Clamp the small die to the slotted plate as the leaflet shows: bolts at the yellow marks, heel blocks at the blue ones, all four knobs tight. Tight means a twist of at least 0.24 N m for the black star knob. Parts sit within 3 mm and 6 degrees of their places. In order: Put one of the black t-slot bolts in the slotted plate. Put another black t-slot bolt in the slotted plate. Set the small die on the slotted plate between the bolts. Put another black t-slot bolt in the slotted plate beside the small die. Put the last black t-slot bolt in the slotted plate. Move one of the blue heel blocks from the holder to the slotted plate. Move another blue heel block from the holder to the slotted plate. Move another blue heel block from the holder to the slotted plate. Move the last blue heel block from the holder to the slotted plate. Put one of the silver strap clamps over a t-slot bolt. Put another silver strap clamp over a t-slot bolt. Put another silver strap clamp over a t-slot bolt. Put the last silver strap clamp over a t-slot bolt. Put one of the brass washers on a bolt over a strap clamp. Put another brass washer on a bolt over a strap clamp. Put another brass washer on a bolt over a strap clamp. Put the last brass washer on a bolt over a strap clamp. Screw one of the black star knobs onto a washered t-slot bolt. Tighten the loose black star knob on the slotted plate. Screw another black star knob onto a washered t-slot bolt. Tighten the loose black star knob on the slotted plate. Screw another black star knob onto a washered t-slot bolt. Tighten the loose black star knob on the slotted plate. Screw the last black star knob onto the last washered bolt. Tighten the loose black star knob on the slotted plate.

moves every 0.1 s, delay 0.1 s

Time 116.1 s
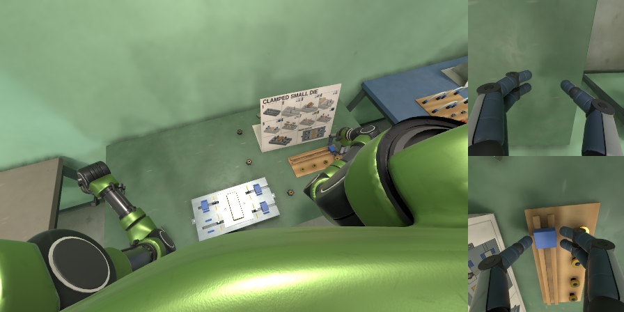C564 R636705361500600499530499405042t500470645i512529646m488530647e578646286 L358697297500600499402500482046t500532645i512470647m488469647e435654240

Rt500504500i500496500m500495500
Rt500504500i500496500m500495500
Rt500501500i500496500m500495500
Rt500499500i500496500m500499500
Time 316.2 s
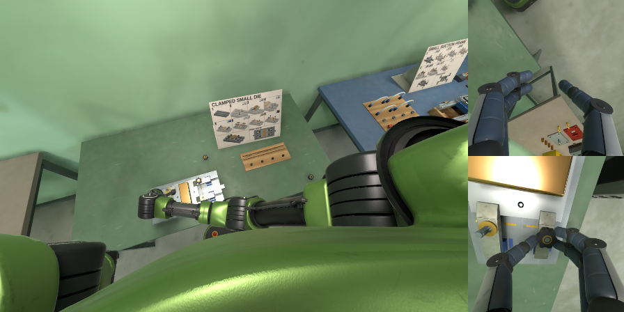C564 R417716285507599488551486415022t500479646i512521647m488517647e507644266 L323651204500600500462500407040t500529645i512472646m488471647e400644228

R502500500500515500500t500509497i500494499m500496498
R502500500500528500500t500507498i500495499m500497498
R503499501500546500500t500507498i500495499m500497498
R503499500500560500500m500496499
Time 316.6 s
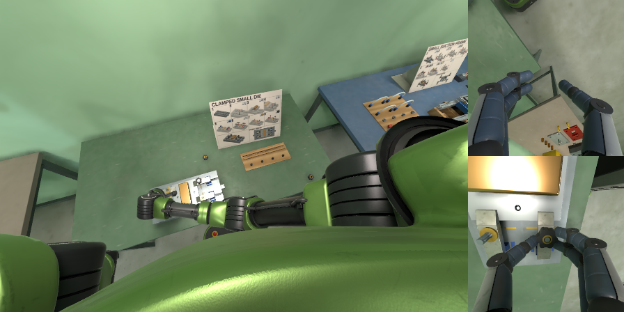C564 R417716285505599487537486408021t500480645i512521647m488516647e506644266 L323651204500600500462500407040t500529645i512472646m488471647e400644228

R503499500500568500500m500496499
R504499500501571499500i500494498m500495498
R504499500500571499500t500508497i500493498m500494498
R504499500500571499500t500509497i500492498
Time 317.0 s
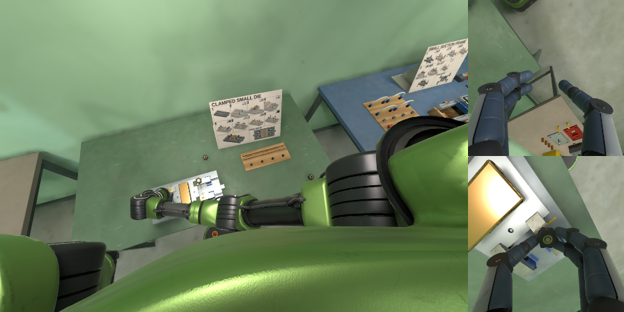C564 R418716285494599487462486409021t500481645i512521647m488517647e499639266 L323652204500600500462500407040t500529645i512472646m488471647e400644228

R504499499500571499500
R504499498500571499500
R504499498500571499500
R503499498500571500500
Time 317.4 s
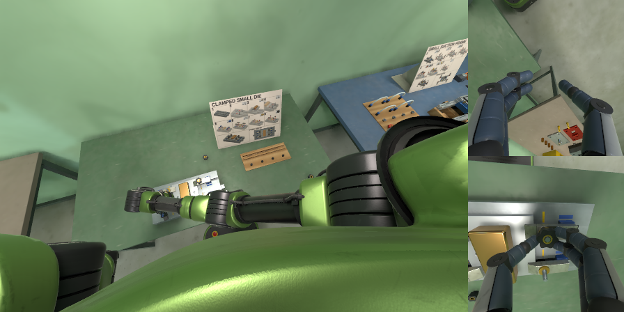C564 R419716285487599496406486470020t500481645i512521647m488516646e492634269 L323651204500600500462500407040t500529645i512472646m488471647e401644228

R502499497500571500500
R502499497500572500500
R502499497499572500500
R501499497499572500500
